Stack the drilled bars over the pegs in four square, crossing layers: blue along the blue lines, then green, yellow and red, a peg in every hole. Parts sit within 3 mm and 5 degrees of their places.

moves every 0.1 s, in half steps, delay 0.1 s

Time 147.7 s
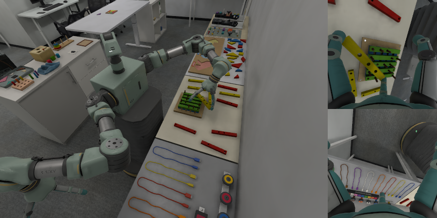C549 R388657284500600500550500587142t500392627i596555629m404555629e452613304 L544674421454587483418451470142t500580646i581459641m420460642e546618498

L446498551500544500500
L446500551500544500500
L446502551500544500500e494486510
L449502552502544499500
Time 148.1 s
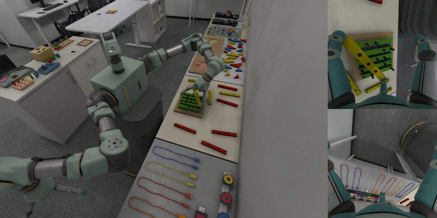C549 R387657284500600500550500587142t500392627i596555629m404555629e452613304 L534674430452587497413451494142t500580646i581459641m420460642e545616501

L451502551502544499500
L452506550500544500500
L457508545500540500500
L466508537500532500500
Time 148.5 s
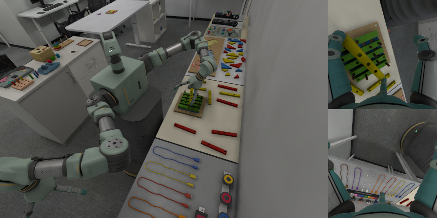C549 R387657284500600500549500587142t500392627i596555629m404555629e452613304 L524675441454588512415452521142t500580646i581459641m420460642e543615504

L475506528500524500500
L484504516500514500500
hold
hold
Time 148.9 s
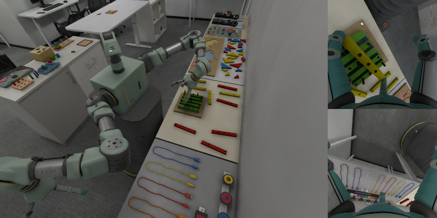C549 R387657284500600500550500587142t500392627i596555629m404555629e452613304 L520676445455588517418452531142t500580646i581459641m420460642e543615504

hold
L499498503
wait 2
L500508504499500498500
L500518504499502494500
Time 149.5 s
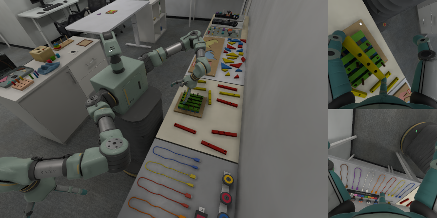C549 R387657284500600500549500587142t500392627i596555629m404555629e452613304 L521677445455588517418452530142t500580646i581459641m420460642e543615505

L500524504
L499524503
L499526503
L499530503
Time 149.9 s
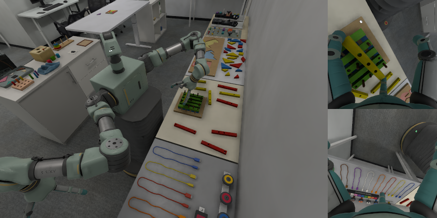C549 R387657284500600500550500587142t500392627i596555629m404555629e452613304 L521681445457589517417454531142t500580646i581459641m420460642e544617505

L499532503
L497530502
L498520501
hold
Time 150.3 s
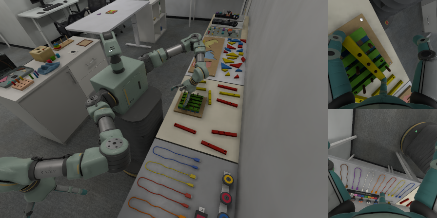C549 R388657284500600500549500587142t500392627i596555629m404555629e452613304 L521687445457589517417454531142t500580646i581458641m420460642e545620504

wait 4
Li486504506m514504506
L497498502t500502499i489503505m511503505
Lt500510494i497498500m502498500
L495498503t500518489i505493495m494493494
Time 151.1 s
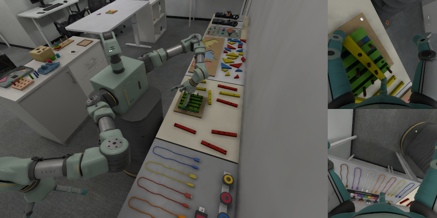C549 R388657284500600500550500587142t500392627i596555629m404555629e452613304 L521688445458589517417454531142t500582646i581459641m420460642e545620504

Lt500517489i507492493m492492492
L495498503t500511493i507492493m492491492
L497496502i503495496m496494496
L497482502m499497499
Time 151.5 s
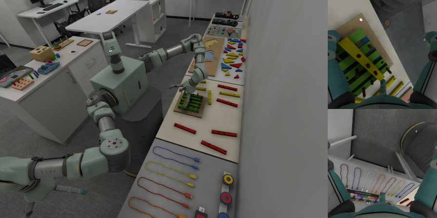C549 R387657284500600500549500587142t500392627i596555629m404555629e452613304 L520688445458589517417454531142t500601634i588450634m412450634e545620504

L497466504i500499500
L499450507500496500500
L501442511500492500500m501500500
L507450521499480498500
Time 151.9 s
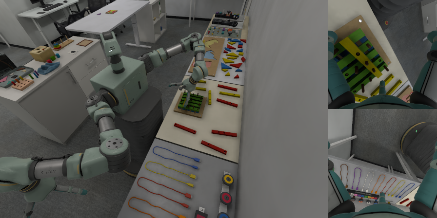C549 R388657284500600500549500587142t500392627i596555629m404555629e452613304 L520682446457589516416454530142t500601634i588449634m412449634e543617507

L512464534499472498500
L518478545499462498500e468504569
L520486548499460498500
L521494550499456498500
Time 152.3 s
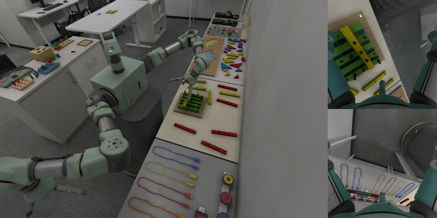C549 R387657284500600500550500587142t500392627i596555629m404555629e452613304 L523675453456590506411456511142t500601634i588449634m413450634e537617519

L523496549501456497500
L523498549501456497500
L525498548501458497500
L525500548501458497500
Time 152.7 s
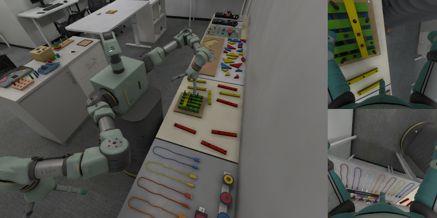C549 R388657284500600500550500587142t500392627i596555629m404555629e452613304 L527675460457590495410457489142t500601634i588449634m413450634e529623532

L527500549501458497500
L527500549501458497500
L529498548503456496500
L529498548503456496500
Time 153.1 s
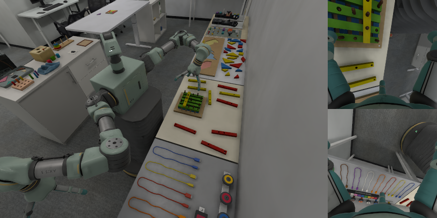C549 R388657284500600500550500587142t500392627i596555629m404555629e452613304 L533675470462591483417458462142t500601634i588449634m413450634e521628541

L532500549503456496500
L533502550501458497500
L533502550501458497500
L533502550503458496500
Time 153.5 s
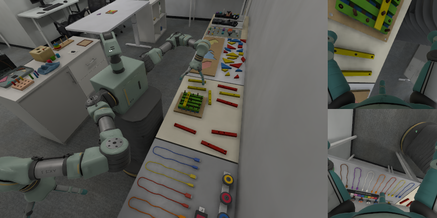C549 R388657284500600500550500587142t500392627i596555629m404555629e452613304 L539676477469592475428460443142t500601634i588449634m413450634e514634548

L536504551503456496500
L536504551503456498500
L537506553503458498500
L537510553503458498500
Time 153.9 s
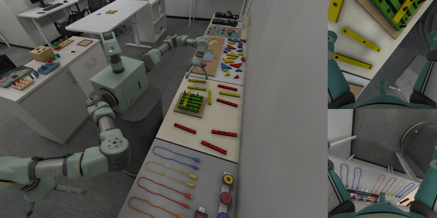C549 R388657284500600500550500587142t500392627i596555629m404555629e452613304 L546677487478592469447462425142t500601634i588449634m413450634e508638552

L537514553503458498500
L535516549503460498500e478522510
L530518545502466499500e482524508
L524518535502474499500e488516507
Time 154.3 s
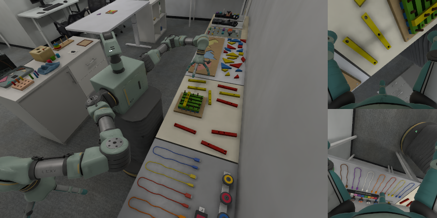C549 R388657284500600500550500587142t500392627i596555629m404555629e452613304 L553680496487593466468464413142t500601634i588449634m413450634e503643554

L515518523502482499500
L507512512502490499500
hold
hold
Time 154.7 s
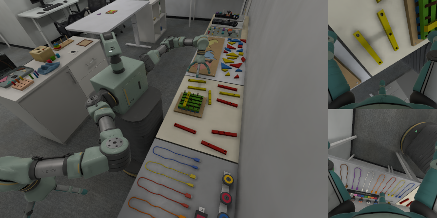C549 R388657284500600500550500587142t500392627i596555629m404555629e452613304 L557683500491593465477464409142t500601634i588449634m413450634e502644555

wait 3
L497496499
hold
hold
L494506490
L491518480
L490540469
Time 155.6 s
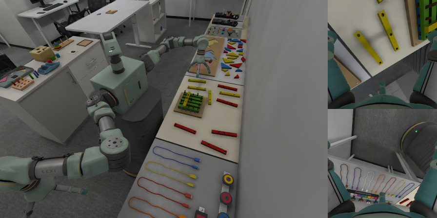C549 R388657284500600500549500587142t500392627i596555629m404555629e452613304 L556684499491593465478464409142t500601634i588449634m413450634e502644555

L490558469
L492564477
L493558488
L496544497
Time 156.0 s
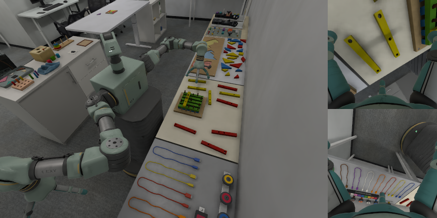C549 R388657284500600500550500587142t500392627i596555629m404555629e452613304 L555694494491593465478464409142t500601634i588449634m413450634e502644555

L497528499
L498514501
hold
hold
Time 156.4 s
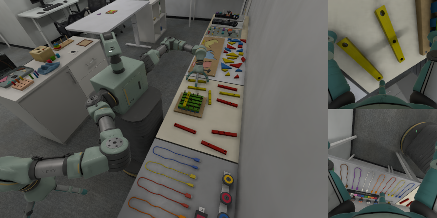C549 R388657284500600500549500587142t500392627i596555629m404555629e452613304 L555700494491593465477464409142t500601634i588449634m413450634e502644555

hold
L498496501t500496504i496502503m504503504
L499496503t500488509i490506508m511506509
Lt500487509i490506508
L497498504t500487508i489506508m511506508
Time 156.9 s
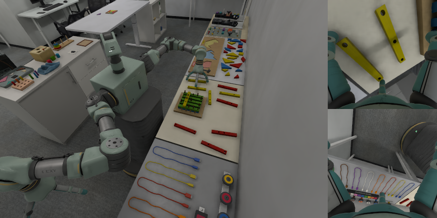C549 R388657284500600500550500587142t500392627i596555629m404555629e452613304 L555700494491593465477464409142t500594640i583452638m418453639e502644555

L497498504t500490505i500499499m500500499
L497498504t500491503
Lt500503498i494502503m506502503
Lt500504498i489505506m511505506
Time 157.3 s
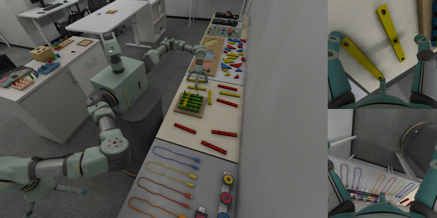C549 R388657284500600500550500587142t500392627i596555629m404555629e452613304 L555700495491593465477464409142t500581646i583453638m419454639e502645555

Lt500500499i485508508m516508508
L498498501t500496502i484507508m516508508
Lm516506507
Lt500498501i485505507
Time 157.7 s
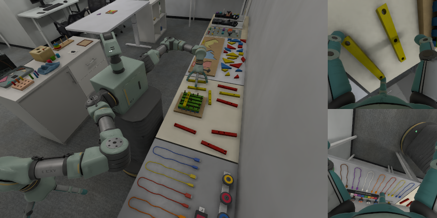C549 R388657284500600500549500587142t500392627i596555629m404555629e452613304 L555700495491593465477464409142t500582646i581458641m420459642e502645555

hold
hold
L497482499
L497462499
L500430496500498500500
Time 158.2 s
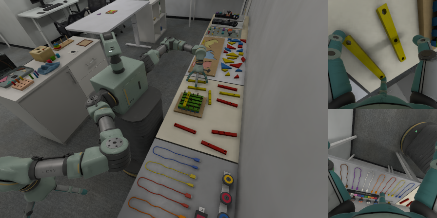C549 R388657284500600500550500587142t500392627i596555629m404555629e452613304 L555698495491593465478464409142t500580646i581459641m420460642e502644555

L498406488500494500500
L497398467500482500500
L497406449500472500500
L498430435500462500500
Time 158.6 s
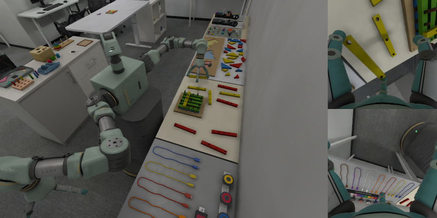C549 R388657284500600500549500587142t500392627i596555629m404555629e452613304 L555683491494593465484464408142t500580646i581459641m420460642e505641554

L496454429500458500500
L496476427500456500500
L496488429500456500500
L495494430500456500500
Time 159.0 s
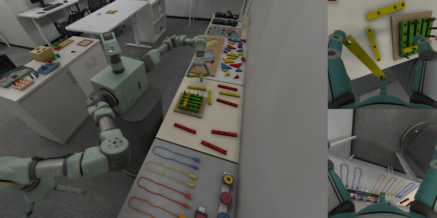C549 R388657284500600500549500587142t500392627i596555629m404555629e452613304 L555675478503594465508465407142t500580646i581459641m420460642e510637551

L496496431497454499500
Re503502501 L496498431497454499500e536464470
L497498433497454499500
L495496434500456500500
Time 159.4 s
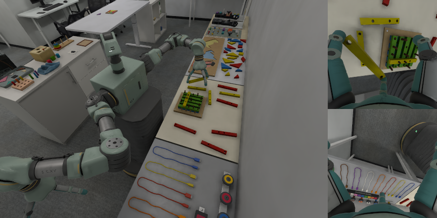C549 R388657284500600500549500587142t500392627i596555629m404555629e452613304 L555675465513593467534464413142t500580646i581459641m420460642e516631546

L493498435500456500500
L494498437500454500500
L494498437500454500500
L492500438498454501500
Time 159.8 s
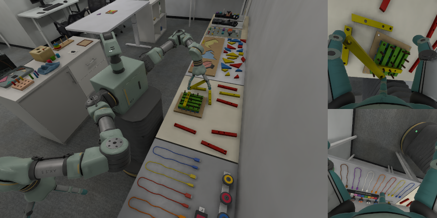C549 R388657284500600500549500587142t500392627i596555629m404555629e452613304 L555675452523594474560465428142t500580646i581459641m420460642e525623536

L491500439498456501500
L489502440498456501500
L490504441500456500500
L490506446500458500500
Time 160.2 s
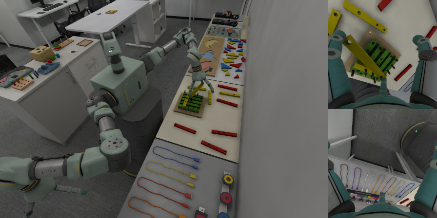C549 R388657284500600500549500587142t500392627i596555629m404555629e452613304 L554676442528594480576465445142t500580646i581459641m420460642e535616522

L491506452499462498500
L492506465499470498500
L493506476500480500500
L496504489
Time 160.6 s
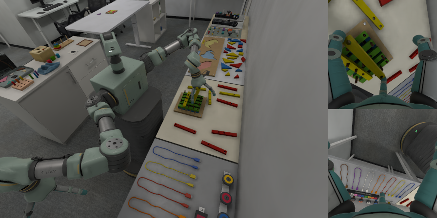C549 R388657284500600500549500587142t500392627i596555629m404555629e452613304 L552677433533594487587465464142t500580646i581459641m420460642e540613511

hold
hold
hold
hold
hold
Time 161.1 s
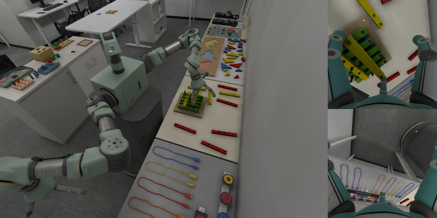C549 R387657284500600500550500587142t500392627i596555629m404555629e452613304 L552678433533594488587465466142t500580646i581459641m420460642e541613510

L499498503
L500498504
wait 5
L498498501
L500508500498498501500
L501518497497496504500
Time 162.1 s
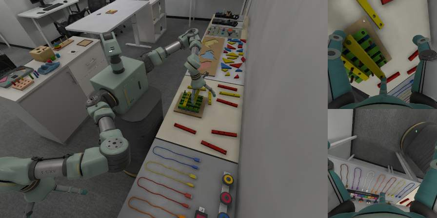C549 R387657284500600500550500587142t500392627i596555629m404555629e452613304 L553678433533594487587465466142t500580646i581459641m420460642e541614510

L502522499
L500520500
L497524502500498500500
L497530502
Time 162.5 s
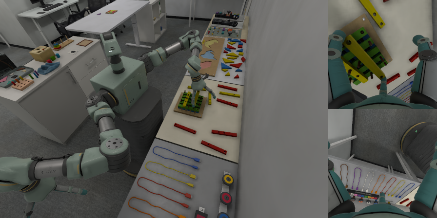C549 R388657284500600500549500587142t500392627i596555629m404555629e452613304 L553682433531594487588466468142t500580646i581459641m420460642e542617509

L498532501
L499530503e505510497
L499518503
hold
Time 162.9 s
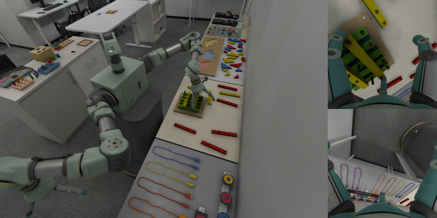C549 R388657284500600500549500587142t500392627i596555629m404555629e452613304 L553688433532594488588466468142t500580646i581459641m420460642e542619509

hold
hold
hold
hold
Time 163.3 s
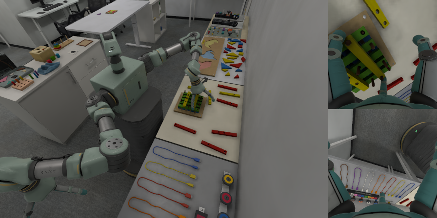C549 R387657284500600500550500587142t500392627i596555629m404555629e452613304 L553689433532594488588466468142t500580646i581459641m421460642e543619508

Lt500501499i487504505m513504505
L500498500t500508496i494500502m506500502
Lt500516491i503494496m496494495
L503498501t500518489i506490493m492491492
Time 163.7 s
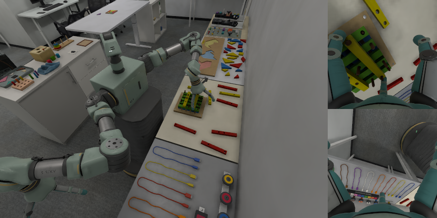C549 R387657284500600500550500587142t500392627i596555629m404555629e452613304 L553689433532594488588466468142t500585644i582459641m420459642e543619508

L503498501t500513492i507492493m492491492
L503496501i505494495m494493495
L500484500i502497498m498497498
L499466503i500499500
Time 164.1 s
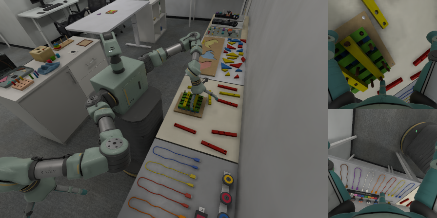C549 R388657284500600500549500587142t500392627i596555629m404555629e452613304 L554688432532594487588466468142t500601634i588449634m412449634e543618508

L503448505499500498500
L512438514498498497500
L537444532498494492500
L562458552496488489500
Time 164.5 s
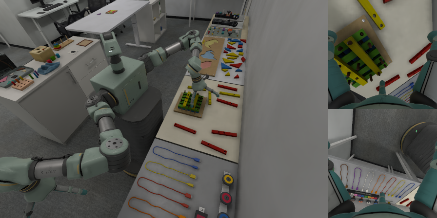C549 R387657284500600500549500587142t500392627i596555629m404555629e452613304 L556678434534593487588464469142t500601634i588449634m412449634e540615512

L580480569497484486500
L586496575496484484500
L581512571497484483500
L569524562498486485500e481528540
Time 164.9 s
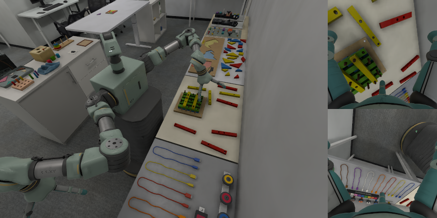C549 R388657284500600500550500587142t500392627i596555629m404555629e452613304 L572677447543589488587455479142t500601634i588449634m412449634e535619523

L548526544499490489500e489522525
L530522529500494491500e493512516
L512512514e498508505
hold
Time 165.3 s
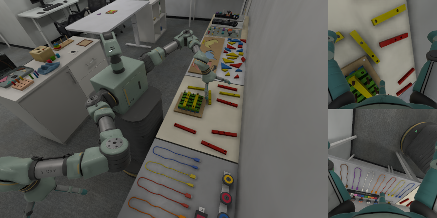C549 R388657284500600500549500587142t500392627i596555629m404555629e452613304 L579681454549587490585450484142t500601634i588449634m412449634e533622527

L498498501
L498498501
hold
L500500500
L509506500
L518516499
